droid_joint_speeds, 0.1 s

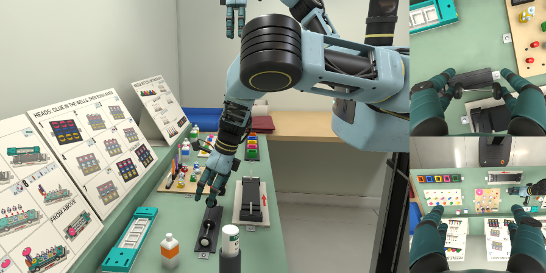R joints -21 144 52 80 139 -110 -56, 412 -236 498, 0 0 -100, 0 100 0, 112, tips 19 -66 131, 19 66 131, -19 66 131, -19 -66 131. L joints 108 26 -127 113 -107 53 -9, 456 68 70, 30 -7 -95, -21 -98 0, 77, tips 19 47 131, 19 -46 131, -19 -48 131, -19 48 131. Torso joints 671. Base. Camera 345 814 450, 16 -95 -28, -99 -16 -1

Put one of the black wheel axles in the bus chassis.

[0.00, 0.00, 0.00, 0.01, 0.00, 0.01, 0.01, 0.00, 0.000, 0.000, 0.000, 0.000, 0.000, 0.000, 0.000, 0.000, 0.000, 0.000, 0.000, 0.000, 0.04, -0.19, 0.00, 0.06, 0.06, -0.18, -0.43, 0.31, 0.000, 0.000, 0.000, 0.000, 0.000, 0.000, 0.000, 0.000, 0.000, 0.000, 0.000, 0.000, 0.002, 0.000, 0.000, 0.00]
